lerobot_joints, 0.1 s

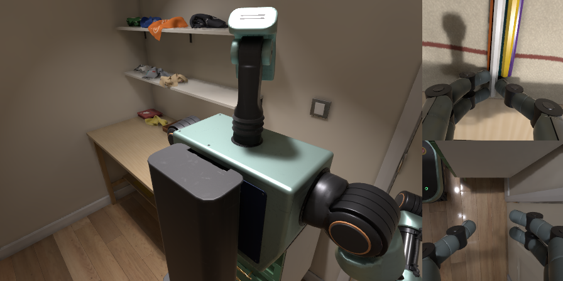R joints 5 22 117 38 -105 15, 458 -252 113, 20 26 -94, 98 0 21, 40, tips 0 -29 145, 12 28 146, -12 28 146. L joints 6 12 103 13 -109 3, 442 296 25, -1 0 -100, -100 0 1, 5, tips 0 11 145, 12 -10 147, -12 -10 146. Torso joints 724. Base. Camera -315 -270 816, 61 64 -48, 71 -70 -3
{"right_j1.pos": 5.0, "right_j2.pos": 21.8, "right_j3.pos": 117.4, "right_j4.pos": 38.3, "right_j5.pos": -105.1, "right_j6.pos": 14.9, "right_grip.pos": 32, "right_thumb_x.pos": 0.0, "right_thumb_y.pos": -29.1, "right_thumb_z.pos": 145.5, "right_index_x.pos": 11.5, "right_index_y.pos": 28.0, "right_index_z.pos": 146.4, "right_middle_x.pos": -11.5, "right_middle_y.pos": 28.0, "right_middle_z.pos": 146.4, "left_j1.pos": 6.2, "left_j2.pos": 12.2, "left_j3.pos": 103.0, "left_j4.pos": 13.0, "left_j5.pos": -109.2, "left_j6.pos": 2.8, "left_grip.pos": 4, "left_thumb_x.pos": 0.0, "left_thumb_y.pos": 11.5, "left_thumb_z.pos": 145.5, "left_index_x.pos": 11.5, "left_index_y.pos": -10.4, "left_index_z.pos": 146.8, "left_middle_x.pos": -11.5, "left_middle_y.pos": -10.1, "left_middle_z.pos": 146.4, "t1.pos": 723.9, "forward.pos": 0.0, "left.pos": 0.0, "turn_left.pos": 0.0}

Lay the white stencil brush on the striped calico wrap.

{"right_j1.pos": 5.0, "right_j2.pos": 21.8, "right_j3.pos": 117.4, "right_j4.pos": 38.3, "right_j5.pos": -105.1, "right_j6.pos": 14.9, "right_grip.pos": 32, "right_thumb_x.pos": 0.0, "right_thumb_y.pos": -28.7, "right_thumb_z.pos": 145.0, "right_index_x.pos": 11.5, "right_index_y.pos": 28.4, "right_index_z.pos": 146.5, "right_middle_x.pos": -11.5, "right_middle_y.pos": 28.4, "right_middle_z.pos": 146.5, "left_j1.pos": 6.2, "left_j2.pos": 12.3, "left_j3.pos": 103.0, "left_j4.pos": 13.0, "left_j5.pos": -109.2, "left_j6.pos": 2.8, "left_grip.pos": 6, "left_thumb_x.pos": 0.0, "left_thumb_y.pos": 13.0, "left_thumb_z.pos": 145.5, "left_index_x.pos": 11.5, "left_index_y.pos": -12.9, "left_index_z.pos": 146.8, "left_middle_x.pos": -11.5, "left_middle_y.pos": -12.7, "left_middle_z.pos": 146.4, "t1.pos": 723.9, "forward.pos": -0.1, "left.pos": 0.0, "turn_left.pos": 0.0}
